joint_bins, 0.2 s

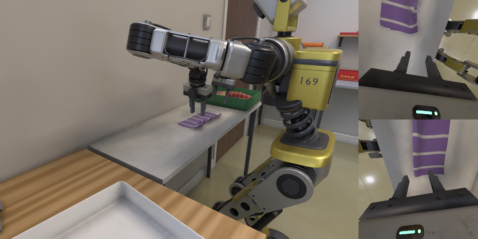R joints 34 53 -34 129 -114 103 -46, 362 -218 98, 12 11 -99, 98 17 14, 50. L joints 103 31 -109 126 -93 64 6, 325 49 113, 5 -16 -99, -100 -2 -5, 41. Torso joints 336. Base. Camera -150 805 413, 57 -75 -35, -79 -61 1

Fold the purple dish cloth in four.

151 120 106 118 133 132 123 116 133 153 128 136 142 132 106 94 128 128 128 128
